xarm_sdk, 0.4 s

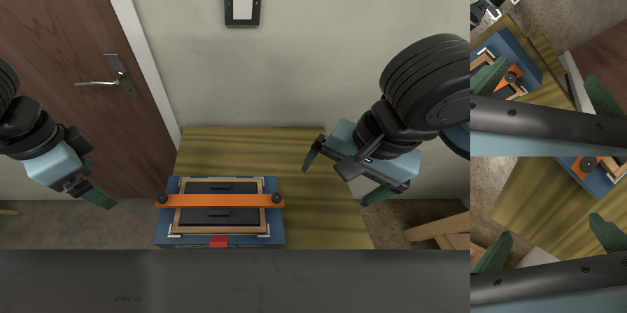R 341 -197 206, 0 0 -100, 62 79 0, 110. L 339 273 207, 0 -1 -100, 71 71 -1, 110. Base. Head 0 54. Camera 181 0 514, 58 0 -81, 0 -100 0
right.set_servo_cartesian([340.6, -197.3, 205.9, 179.9, -0.1, 141.9])
right.set_gripper_position(850)
left.set_servo_cartesian([339.2, 273.0, 207.0, -179.7, 0.7, 135.0])
left.set_gripper_position(850)
base.move(0.0, 0.0, 0.0)
head.move(0.0, 54.4)

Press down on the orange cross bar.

finish()
